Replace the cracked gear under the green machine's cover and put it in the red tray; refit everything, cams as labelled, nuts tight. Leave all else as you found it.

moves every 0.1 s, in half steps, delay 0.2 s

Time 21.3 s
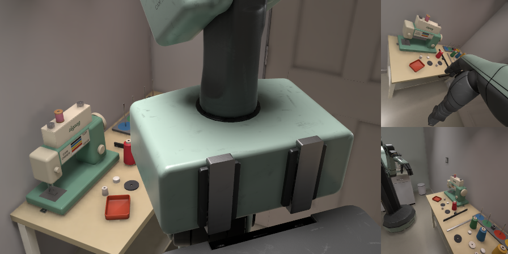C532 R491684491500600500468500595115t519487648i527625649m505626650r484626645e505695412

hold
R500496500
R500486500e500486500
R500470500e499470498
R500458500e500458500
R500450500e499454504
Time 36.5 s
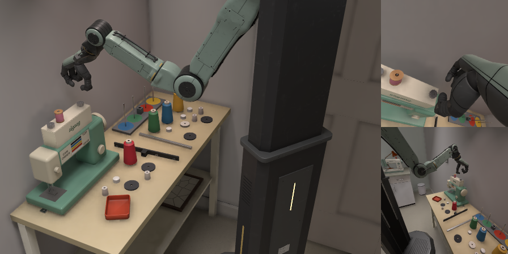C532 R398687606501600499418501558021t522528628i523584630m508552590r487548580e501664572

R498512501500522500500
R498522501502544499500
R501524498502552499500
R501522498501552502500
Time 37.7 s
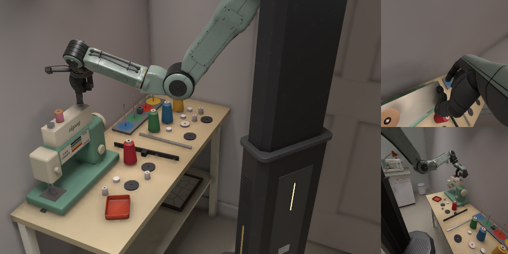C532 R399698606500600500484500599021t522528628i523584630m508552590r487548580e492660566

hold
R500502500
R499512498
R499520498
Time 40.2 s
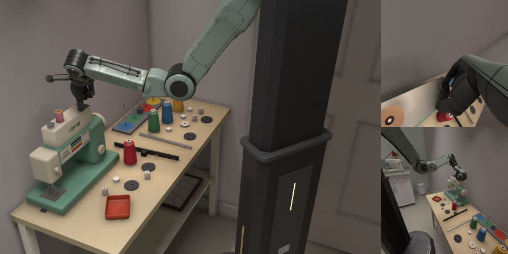C532 R399705606500600500485500599010t523535628i524576630m508552588r487548579e493660566

R497496503500480500500m500500496
R497496503500462500500t504524488i504477488m500500496r500500497
R497496503500454500500m500500496r500501497
R494496502498452501500m500500496r500501497
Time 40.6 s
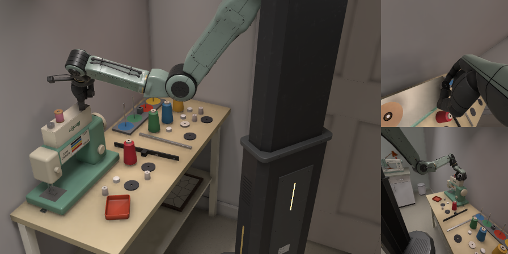C532 R400706606500600500479500598007t521538627i524574628m508552583r487548574e494661566

R494498502499452502500
R494498502501452502500t505524487m500501497r500501497
R494498502500452500500
R494498500500454500500
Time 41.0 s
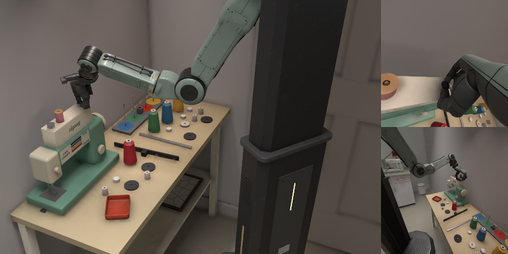C532 R399706606500600500446500584007t521538628i524574629m508553578r487549571e502665567

R496498499501472502500m500501499r500501498
hold
Ri504479488r500501499
hold
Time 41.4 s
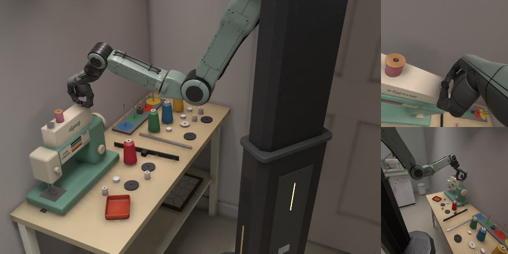C532 R399705607500600501423500564007t522538628i524574629m508554576r486550569e506667569

Rt503518491i503484492
Rt502506498i500493498
Rt501500500i499500500
Rt501500500i499500500
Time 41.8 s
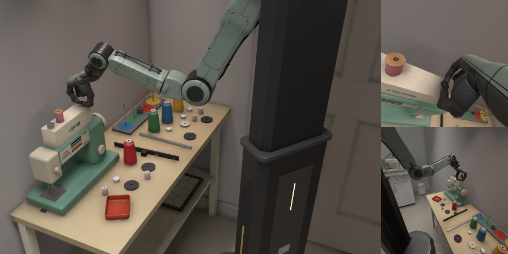C532 R399705607500600501423499564007t521538628i526574629m508554576r486551567e507667569

Rt501500499i499501499
Rt501499499
Rt501497501i500502499
Rt502494501i500505500m500499504r500499503
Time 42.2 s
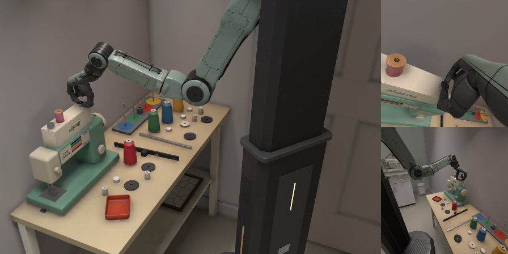C532 R399705607499600501423499564010t521536629i524576630m508554576r486551567e507667569

Rt502494500i499506500m500498508r500497507
R500500500t502495499i499504501m500498509r500497508
R501500502499498498500t500499499m500499508r500498508
R501500502499486498500t500501500m500500506r500500505
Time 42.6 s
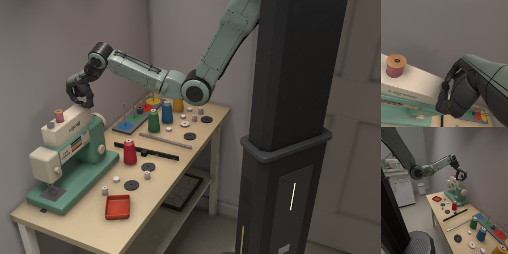C532 R399705607500600501423499564017t522531629i523581629m508553580r487550570e506667569

R500498500500474500500r500500504
R499498498500468500500
R498498501500470500500t500501500r500500501
R498498501498482501500m500500501
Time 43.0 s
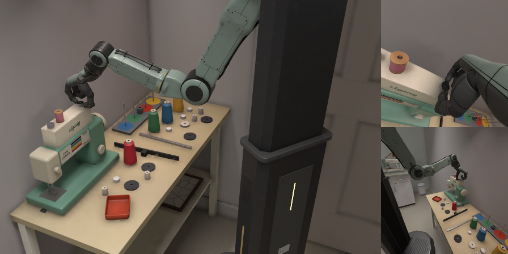C532 R399705607500600500417500556018t522530629i523582630m508552589r487548579e507667570

R499500498498494501500
hold
hold
R490500503
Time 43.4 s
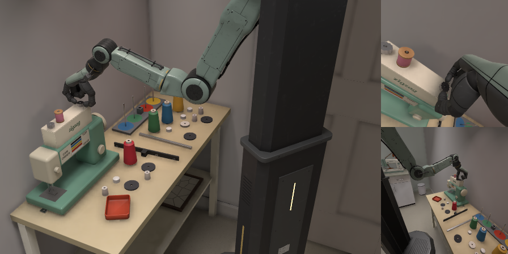C532 R398705607500600500410500543018t522530629i523582630m508552590r487548580e507667572

R481500506
R487500512
R495500518
R493502525
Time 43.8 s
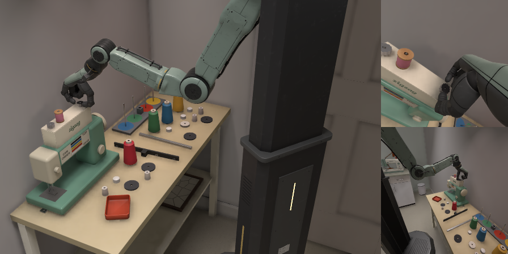C532 R397705607501600500410501543019t522529629i523582630m508552590r487548580e505666572

R492500528t499504498
R500498521t499504498
R512500507t500504498
R529500491t500503498
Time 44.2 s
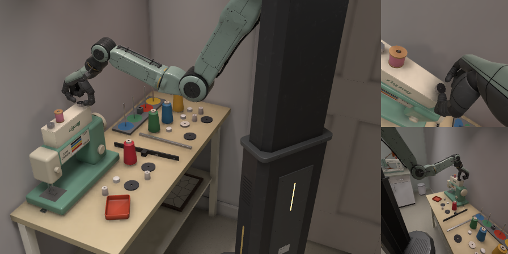C532 R397705611500600500410500543020t522528630i523582630m508552590r487548580e505666574

R538498480t500501500
R529498477t500499501
R513502480
R493502483
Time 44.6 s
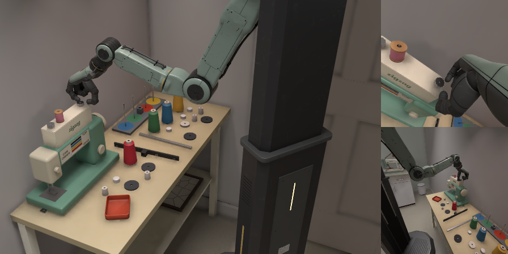C532 R402705610500600500410500543016t522532627i523582630m508552590r487548580e510668573

R485502484
R485502479i500497500
R493502475
R500500473i501496499
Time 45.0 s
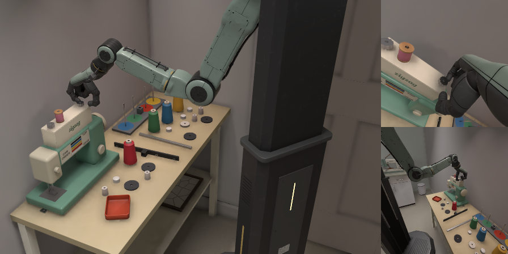C532 R402705607500600500410500543018t522531629i522584631m508552590r487548580e510668571

R503500476i501494498
R497502484i501492498
R486502494i501492498
R471500509i501495498
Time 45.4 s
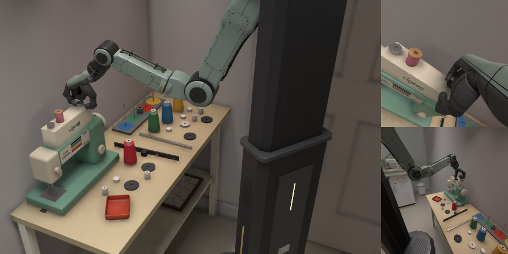C532 R400705602500600500410500543019t522531629i522586632m508552590r487548580e510668570

R465498521i500500499
R474500524i499503501
R488500522
R504498520
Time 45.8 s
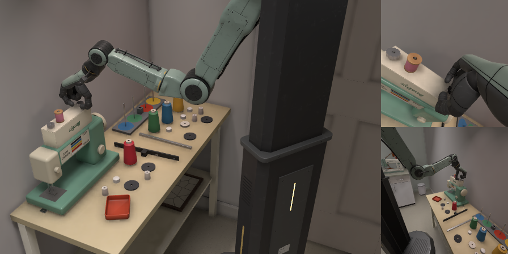C532 R395705603500600500410500543015t522531629i524579629m508552590r487548580e505666571

R515500521i500501500
R514502525t495502499
R507500529
R501500531t494504498
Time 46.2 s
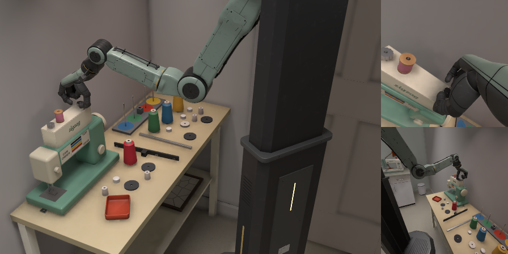C532 R395705605500600500410500543019t526529630i523581631m508552590r487548580e504666572

R494500529t495505497
R501500518t498505497
R516500504t500504498
R532500488t502500500
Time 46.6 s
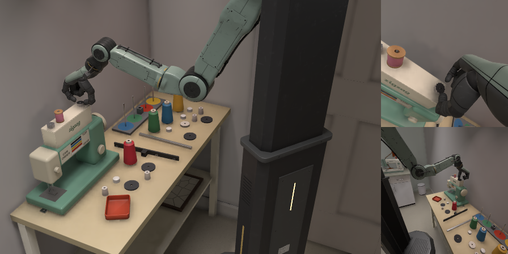C532 R397705611500600500410500543019t520529629i523582630m508552590r487548580e505666574

R537498478t502498501
R527498477
R511502480
R493502483
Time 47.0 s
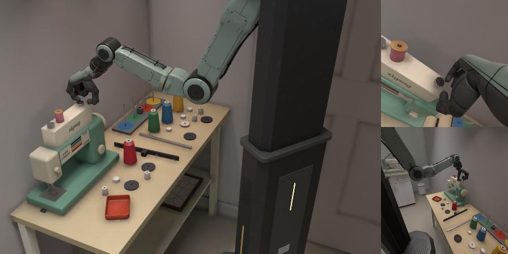C532 R402705610500600500410500543016t521532628i523582630m508552590r487548580e510668572

R485502484
R487502479t501500500
R493500475i501496499
R499500475
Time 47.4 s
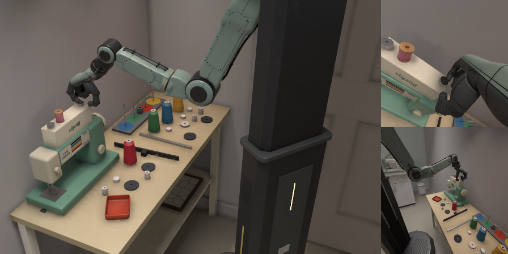C532 R402705607500600500410500543019t522531628i522585631m508552590r487548580e510668571

R503500476i501493498
R497502482
R486500494i501492498
R472498511
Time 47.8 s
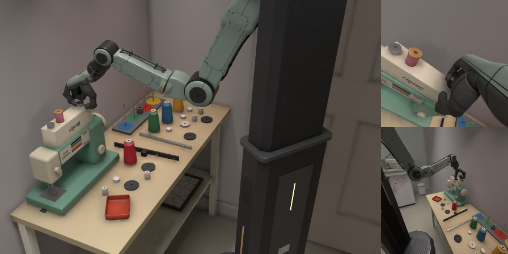C532 R400705602500600500410500543019t522531628i523586631m508552590r487548580e510668570

R465500521i499500500
R474502524i500503501
R488500522
R505498517i500502501
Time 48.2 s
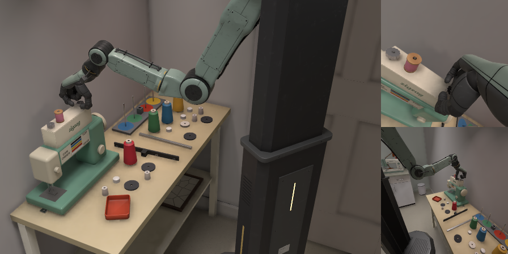C532 R395705603500600500410500543015t522531628i523578629m508552590r487548580e505666571

R514500519t496502500
R513500523t495502499
R507500529t494502499
R499500532t493504499
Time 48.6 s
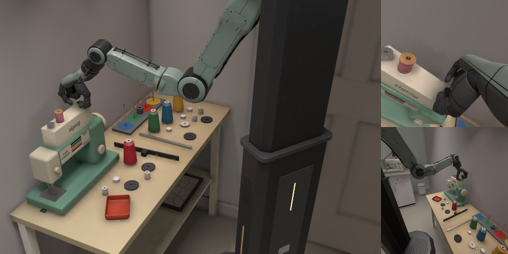C532 R395705605500600500410500543019t526529629i523581631m508552590r487548580e504666572

R495500531t494505498
R502500520
R516500504t500504498
R530498487t502500500
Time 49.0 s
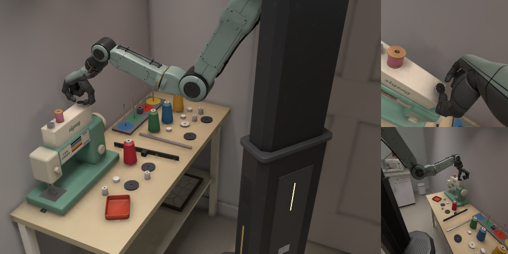C532 R397705611500600500410500543018t519530629i523581631m508552590r487548580e505666574

R539498478t503498501
R529500477t503498501
R511502480
R493502483
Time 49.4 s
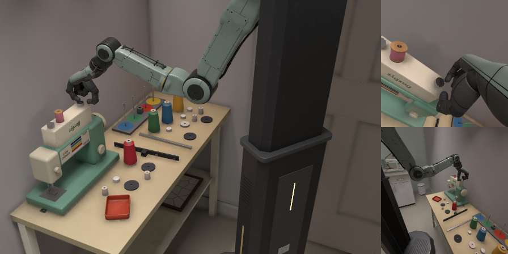C532 R402705610500600500410500543016t521532628i523581631m508552590r487548580e510668572

R484502482i500498499
R485502477
R493502475
R501500475i501496498
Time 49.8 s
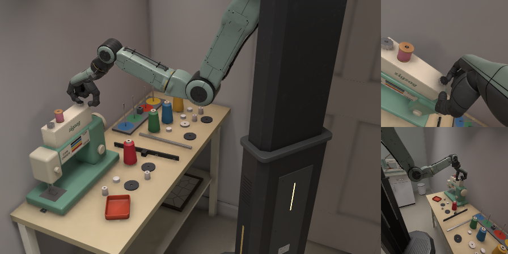C532 R402705607500600500410500543018t522531629i522584631m508552590r487548580e510668571

R503500476i501494498
R495502485i501492498
R486502494i501492498
R473500508
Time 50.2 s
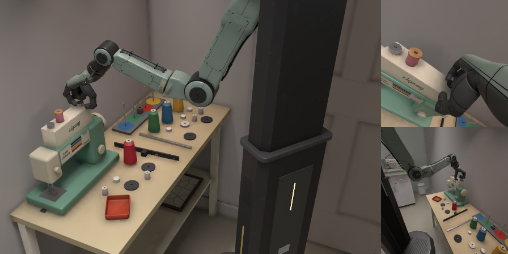C532 R400705602500600500410500543019t522531629i522586631m508552590r487548580e510669570

R464498519i500499500
R474500524i500503501
R488500522
R498498513
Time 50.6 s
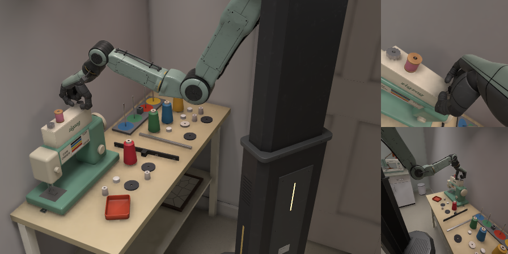C532 R395705603500600500410500543015t522531629i523579629m508552590r487548580e505666571

R499500511t496501499
hold
Rt495502498
Rt494503498
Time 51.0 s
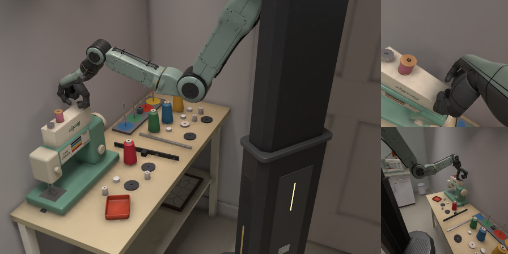C532 R394705605500600500410500543019t526529630i523581630m508552590r487548580e503665572

R506500513
R514500519t493504498
R514500525t492504498
R507500531
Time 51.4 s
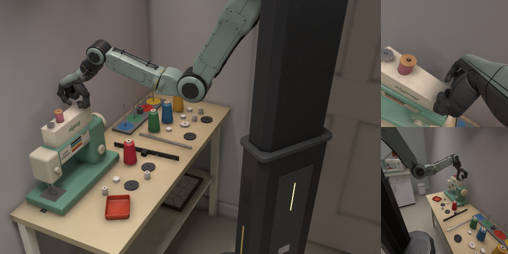C532 R394705605500600500410500543019t525529629i523582630m508552590r487548580e504666572

R500498534t493505498
R492498528t497505498
R500502515
R517500501t503500500
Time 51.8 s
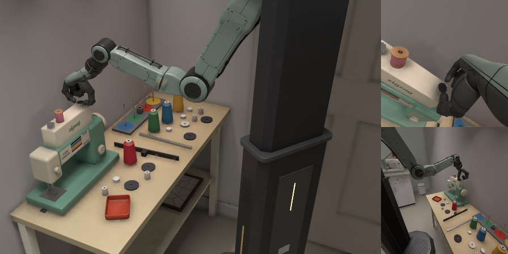C532 R397705610500600500410500543017t517530628i523582630m508552590r487548580e505666574

R534498488t505498501
R540498480t504497501
R527500479t503498501
R509502481
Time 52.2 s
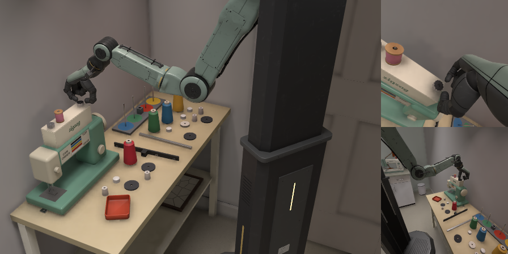C532 R400705611500600500410500543015t520533628i523582630m508552590r487548580e508667573

R493502483
R486502481
R487500479i500497499
R493500475
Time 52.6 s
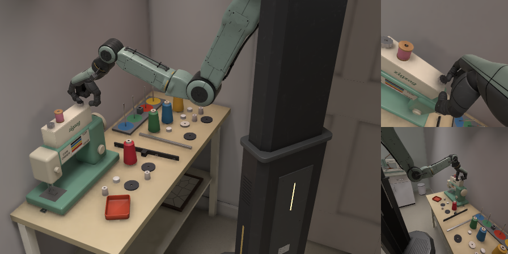C532 R403705608500600500410500543018t522531629i523584631m508552590r487548580e511669571

R501500475
R503500476i501494498
R497502482i501493498
R486502494i501492498
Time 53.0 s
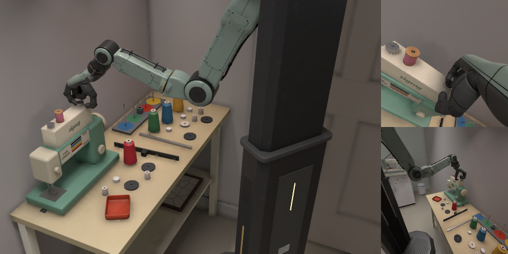C532 R400705603500600500410500543020t522531629i522587631m508552590r487548580e510668570

R472500511
R465498521i500499500
R473500523i500502501
R488500522i500503501
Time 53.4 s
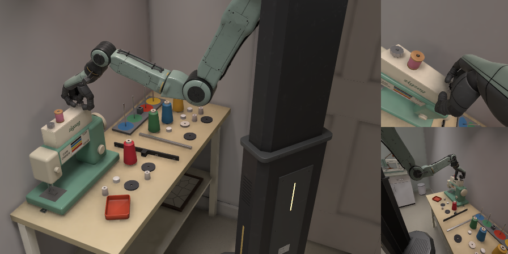C532 R397705602500600500410500543016t523531629i523579630m508552590r487548580e507667570

R506498519
R514500519t496502499
R513502523
R507500529t494502499
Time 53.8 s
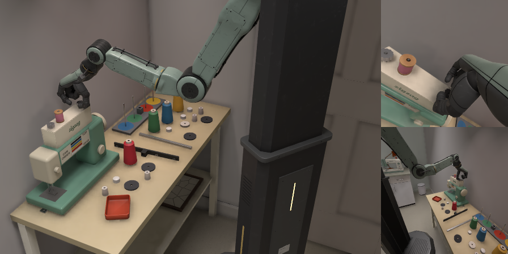C532 R394705605500600500410500543019t526529629i523581630m508552590r487548580e504666572

R499500532t493503498
R495500531t493505498
R500500521t497505497
R514500504
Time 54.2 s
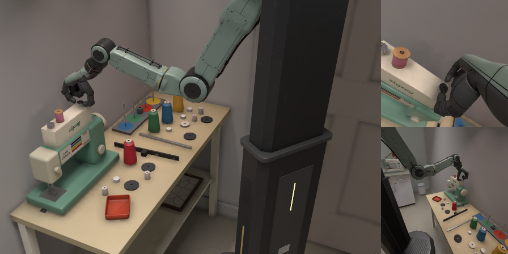C532 R397705609500600500410500543020t522528630i523582630m508552590r487548580e505666573

R531498486t503500500
R539498478t503498501
R529498477t503498501
R511502480
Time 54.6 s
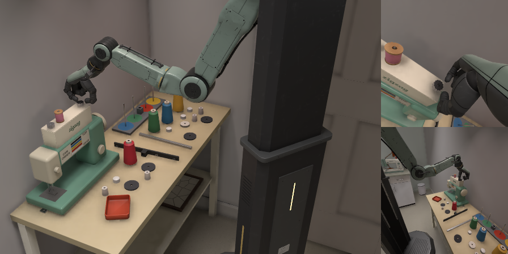C532 R399705611500600500410500543015t519533627i523582630m508552590r487548580e508667573

R493502483
R485502484i500498499
R487502479i500497499
R493502475
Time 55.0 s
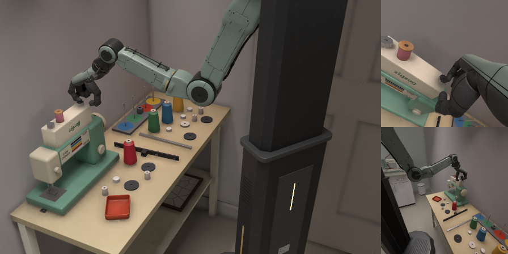C532 R403705608500600500410500543018t522531628i522584631m508552590r487548580e511669571

R498502473i501495499
R503502476
R497502484i501493498
R486500494i501493498
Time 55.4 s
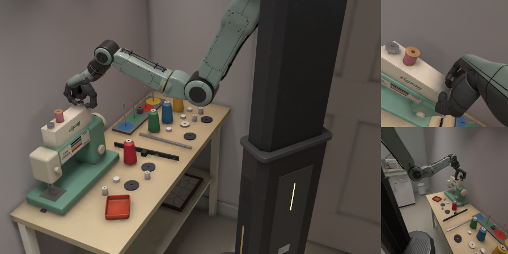C532 R400705603500600500410500543020t522531628i522586631m508552590r487548580e510668570

R471500509i500495498
R464500519i500499500
R474500524i499502501
R490500524i499503501
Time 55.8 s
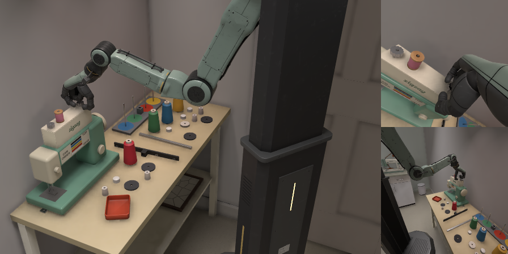C532 R398705601500600500410500543016t522531628i523580630m508552590r487548580e507667570

R506498519
R512498519
R511500524t495502499
R507502529
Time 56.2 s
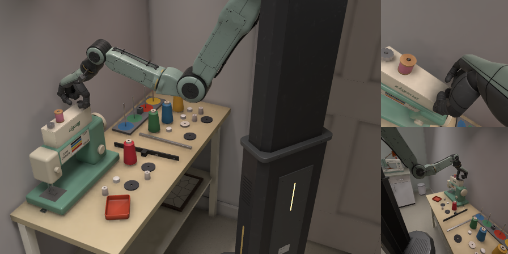C532 R394705605500600500410500543019t526529629i523582630m508552590r487548580e504666572

R501500531t494504498
R495500531t494505498
R500500521t497505498
R514500504
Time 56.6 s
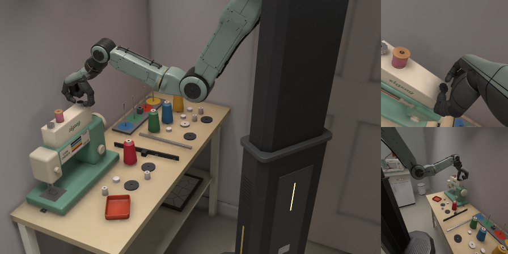C532 R397705609500600500410500543020t522528630i523582630m508552590r487548580e505666573

R531500486t502500500
R539498478t503498500
R529498477t503498501
R511500480
